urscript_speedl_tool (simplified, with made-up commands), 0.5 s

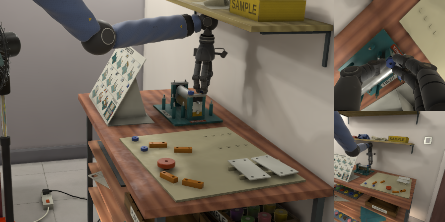R 166 560 2098, -2 100 -5, -40 -5 -92, 13, tips 0 -18 176, 15 17 177, -15 18 177. Base. Camera 1464, 1 30 95, 100 -4 0

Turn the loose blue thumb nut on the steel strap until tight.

speedl(in_tool([0.000, 0.000, -0.002, 0.00, 0.00, 0.05]), a=5)
rq_move(224)
set_thumb([0.000, -0.027, 0.008])
set_index([0.000, 0.018, 0.004])
set_middle([0.000, 0.018, 0.004])
set_base([0.000, 0.000, 0.000])
